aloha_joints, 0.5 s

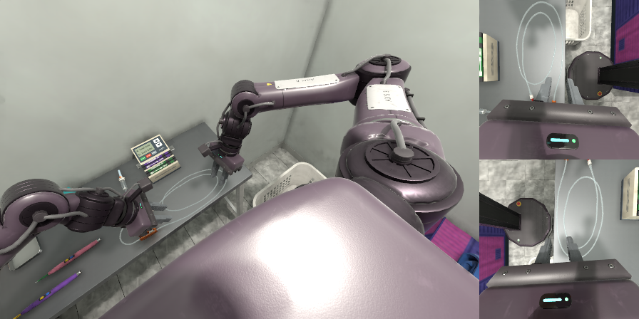R joints 73 66 -88 121 -63 4 -134, 374 -157 104, -5 42 -91, 99 11 0, 30. L joints 60 44 -74 117 -72 -10 -119, 374 36 104, -3 -42 -91, -100 7 0, 30. Torso joints 770. Base. Camera 110 -44 647, 43 -33 -84, -61 -79 0
[1.048, 0.769, -1.284, 2.048, -1.257, -0.178, -2.079, 0.27, 1.268, 1.160, -1.535, 2.109, -1.106, 0.074, -2.342, 0.27, 0.770, 0.000, 0.000, 0.000]

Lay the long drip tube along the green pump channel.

[0.937, 0.749, -1.363, 1.931, -1.112, -0.263, -2.243, 0.14, 1.138, 1.102, -1.603, 1.986, -0.971, -0.009, -2.466, 0.14, 0.770, 0.000, 0.000, 0.000]
